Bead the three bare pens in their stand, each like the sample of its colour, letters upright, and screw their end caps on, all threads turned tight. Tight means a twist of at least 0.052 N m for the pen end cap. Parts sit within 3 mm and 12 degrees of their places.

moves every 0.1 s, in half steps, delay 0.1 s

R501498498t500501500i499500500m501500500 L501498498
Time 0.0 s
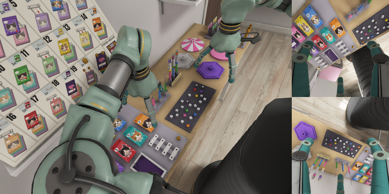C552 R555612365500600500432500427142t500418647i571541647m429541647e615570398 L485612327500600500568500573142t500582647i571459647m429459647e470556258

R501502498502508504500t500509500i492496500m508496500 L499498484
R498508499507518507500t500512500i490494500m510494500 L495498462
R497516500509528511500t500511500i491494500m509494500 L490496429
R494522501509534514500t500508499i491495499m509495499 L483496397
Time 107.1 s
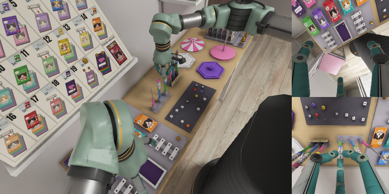C552 R504635384500600500408500462012t500485647i512507646m489506646e575578391 L476611276500600500561500579142t500582647i571459647m429459647e473558206

Rt500497500i503502500m497502500
Rm497502500
Ri502501500m497502500
hold
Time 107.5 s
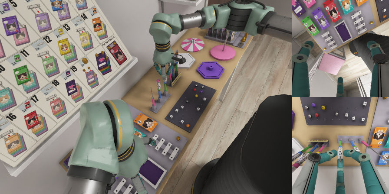C552 R504635384500600500408500462018t500482647i515509647m486508646e575578391 L476611276500600500561500579142t500582647i571459647m429459647e473558206

R503486500
R503466500
R507442492500496500500
R512426481500490500500
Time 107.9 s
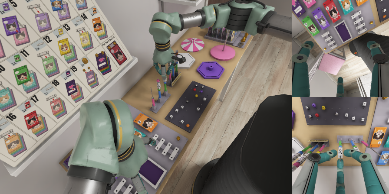C552 R504634384500600500408500462021t500482647i516509647m484509646e575577391 L476612276500600500561500579142t500582647i571459647m429459647e473558206

R524428455500484500500
R539448422500480500500
R551468393500478500500
R559484376500476500500
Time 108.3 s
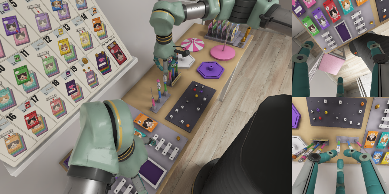C552 R506623379500600500410500456021t500482647i516509647m484509646e576571391 L476611276500600500561500579142t500582647i571459647m429459647e473558206

R562492368498476499500
R565500365498476499500
R565514365498476499500
R564532370498476499500
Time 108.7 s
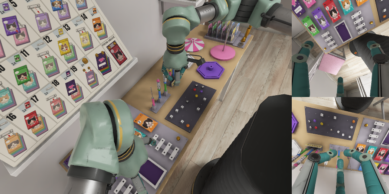C552 R515622359500600501417500444021t500482647i516509647m484509646e576571392 L476611276500600500561500579142t500582647i571459647m429459647e473558206

R556558384498476499500
R546588405497476500500
R533614433497476500500
R521634458499476502500
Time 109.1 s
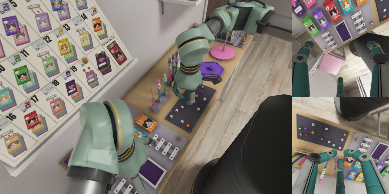C552 R522627342500600501424501435021t500482647i516509647m484509646e572578389 L476611276500600500561500579142t500582647i571459647m429459647e473558206

R514640478500478500500
R511638488500476500500
R508624494500476500500
R505602497500476500500
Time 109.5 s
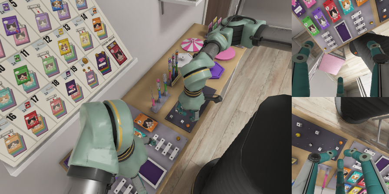C552 R525650335500600500433500425021t500482647i516509647m484509646e572592387 L476612276500600500561500579142t500582647i571459647m429459647e473558206

R503570500500480500500
R503540500
hold
hold
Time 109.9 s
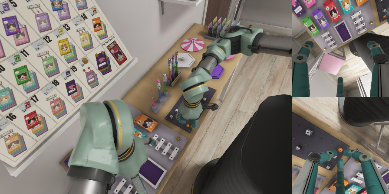C552 R526664335501600500442501418021t500482647i516509647m484509646e573600385 L476611276500600500561500579142t500582647i571459647m429459647e473558206

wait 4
R502496501
hold
hold
R502508501
R502520501
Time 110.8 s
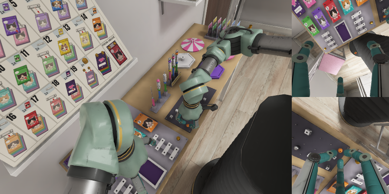C552 R526665335501600500443500418021t500482647i516509647m484509646e573600385 L476612276500600500561500579142t500582647i571459647m429459647e473558206

R502532501
R503536500
R503530500
R503524500
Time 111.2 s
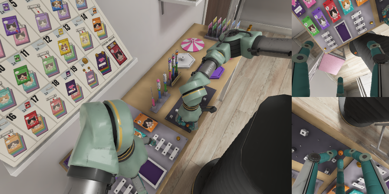C552 R525669335501600500443501418021t500482647i516509647m484509646e574603385 L476612276500600500561500579142t500582647i571459647m429459647e473558206

hold
hold
hold
hold
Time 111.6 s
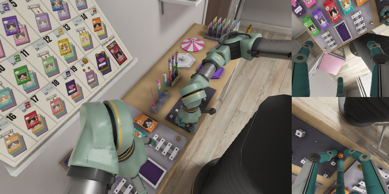C552 R525672335501600500443500418021t500482647i516509647m484509646e574605384 L476611276500600500561500579142t500582647i571459647m429459647e473558206

Rt500504500i496498500m503498500
Rt500505500m504498500
Rt500505500i496498500
Rt500505500i496498500m504498500
Rt500501500i499500500m500499500
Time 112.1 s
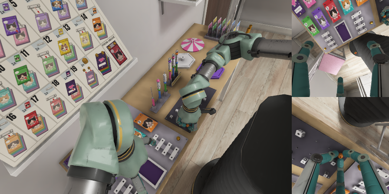C552 R525672335501600500443500418013t500486647i513508647m487508647e574605384 L476611276500600500561500579142t500582647i571459647m429459647e473558206

Rt500503498i495497497m504497498
R503496500t500504498m505497497
R502478501t500505498i494496497m506497497
R502454504i495497498
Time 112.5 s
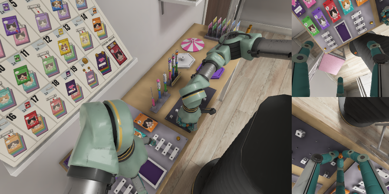C552 R525672335501600500443501418011t500487647i512507646m488507646e574605384 L476612276500600500561500579142t500582647i571459647m429459647e473558206

R494422519
R487396533
R478382555
R470380570
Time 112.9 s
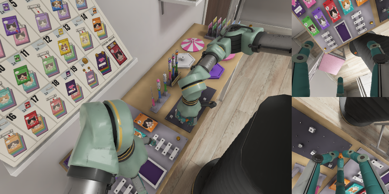C552 R524661338500600500443500418011t500487647i512507647m488507646e574599386 L476611276500600500561500579142t500582647i571459647m429459647e473558206

R466384584
R462388592
R460394600
R456402605
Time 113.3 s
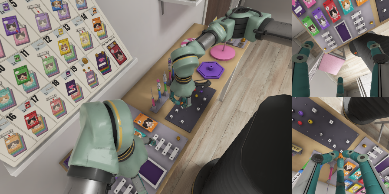C552 R519643351501600500443500418011t500487647i512507647m488507646e576585391 L476612276500600500561500579142t500582647i571459647m429459647e473558206

R453410611
R451418614
R452428615
R453442611
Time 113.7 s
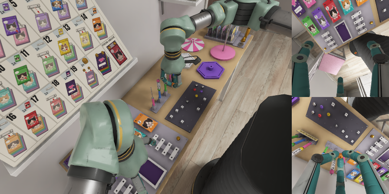C552 R512631366501600500443500418011t500487647i512507647m488507646e577574392 L476611276500600500561500579142t500582647i571459647m429459647e473558206

R461458596
R470474577
R482486551
hold
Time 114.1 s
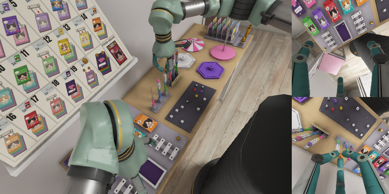C552 R505624381501600500443500418011t500487647i512507647m488507646e575567391 L476612276500600500561500579142t500582647i571459647m429459647e473558206

hold
hold
hold
R503510500
R503522500
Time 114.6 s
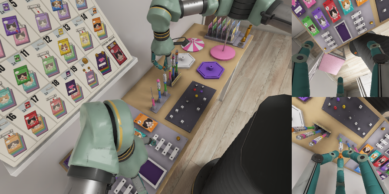C552 R504623385501600500443500418011t500487647i512507647m488507646e574567390 L476611276500600500561500579142t500582647i571459647m429459647e473558206

R503528500
R503528500
R503524500
R504524498
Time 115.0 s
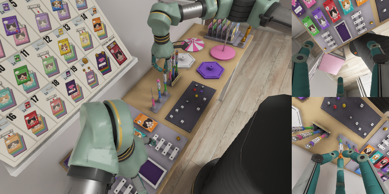C552 R504627385501600500443500418011t500487647i512507647m488507646e574569390 L476611276500600500561500579142t500582647i571459647m429459647e473558206

R506522500
R503518500
R503510500
hold
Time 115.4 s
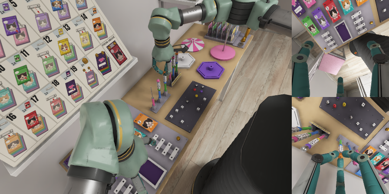C552 R504631385501600500443500418011t500487647i512507647m488507646e574572390 L476611276500600500561500579142t500582647i571459647m429459647e473558206

Ri496496498
hold
hold
hold
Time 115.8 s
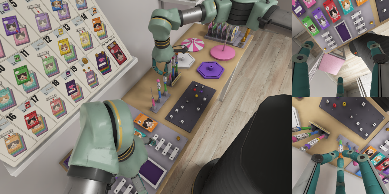C552 R504631385501600500443500418011t500487647i512507647m488507646e574572390 L476611276500600500561500579142t500582647i571459647m429459647e473558206

Rt500504498i496497498m503497498
Rt500501499i499499499m501499499
R503498500t500499500i501500500m499500500
Rt500498500i502501500m498501500
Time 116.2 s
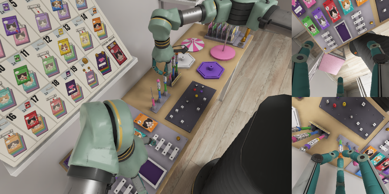C552 R504631385501600500443500418012t500486647i513507647m488507646e574572390 L476611276500600500561500579142t500582647i571459647m429459647e473558206

Rt500497500i503502500m497502500
Rt500496500i503502500m497502500
Rm498501500
hold
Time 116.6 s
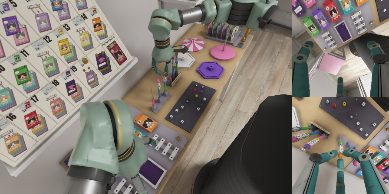C552 R504631385501600500443500418019t500483647i516509647m485509646e574572390 L476611276500600500561500579142t500582647i571459647m429459647e473558206

R503494500
R506476500
R513456498
R538446493
R569448489499498502500
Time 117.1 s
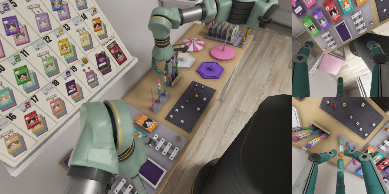C552 R504629385501600500443500418021t500482647i516509647m484509646e575571391 L476612276500600500561500579142t500582647i571459647m429459647e473558206

R605466483
R629486480499496502500
R643512477
R643534477
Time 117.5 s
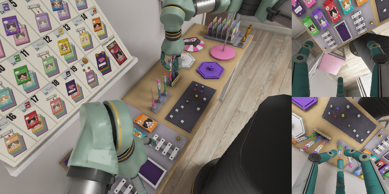C552 R517623382500600500444500417021t500482647i516509647m484509646e586567397 L476611276500600500561500579142t500582647i571459647m429459647e473558206

R629566478500498497500
R608592480
R580620485498496499500
R556634491
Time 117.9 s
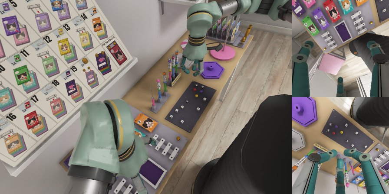C552 R537631379500600500445500417021t500481647i516509647m484509646e603574403 L477611276500600500561500579142t500582647i571459647m429459647e473558206

R535640494500496500500
R521634494
R511614496
R505590497500498500500
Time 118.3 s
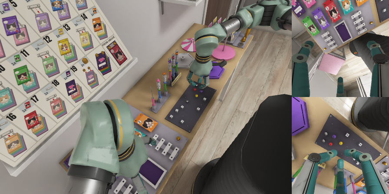C552 R544652378500600500446500416021t500481647i516509647m484509646e609586404 L476611276500600500561500579142t500582647i571459647m429459647e473558206

R504556498
hold
hold
hold
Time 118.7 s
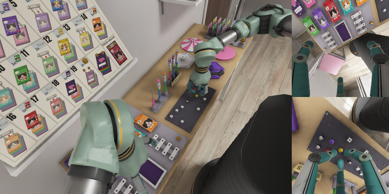C552 R544664377500600500447500415021t500481647i516509647m484509646e609593403 L476611276500600500561500579142t500582647i571459647m429459647e473558206

hold
R501510498
R500522497
R500532497
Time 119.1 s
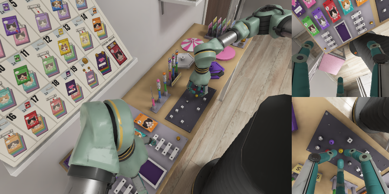C552 R544665377500600500447500415021t500481647i516509647m484509646e609594403 L476611276500600500561500579142t500582647i571459647m429459647e473558206

R500536497
R501532498
R503524500
hold
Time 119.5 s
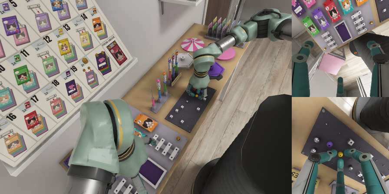C552 R544671377500600500447500415021t500481647i516509647m484509646e608597402 L476611276500600500561500579142t500582647i571459647m429459647e473558206

hold
hold
Rt500505500i496498500m503498501
Rt500506500i495497500
Rt500506500m504497500
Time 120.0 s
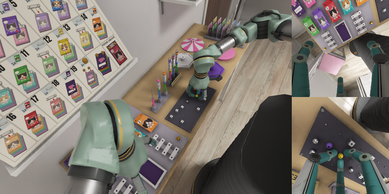C552 R544672377500600500447500415020t500482647i516509647m485509647e609598402 L477611276500600500561500579142t500582647i571459647m429459647e473558206

Rt500506500i495497500m505497500
Rt500502499i498499499m502499499
Rt500504497i494497496m506497496
R501498498t500504497
